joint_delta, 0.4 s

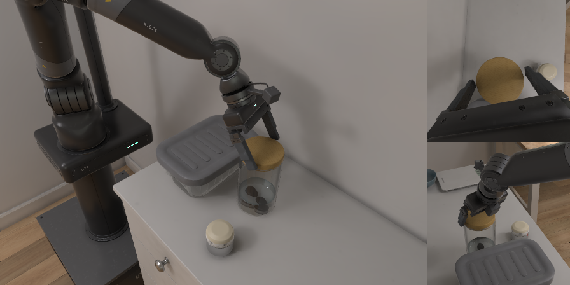R joints 25 24 55 102 -38 38 -148, 653 196 182, 47 14 -87, 28 -96 0, 110. Camera 993 -262 664, -57 52 -64, 67 74 0

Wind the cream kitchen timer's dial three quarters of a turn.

R526494528469538544464501
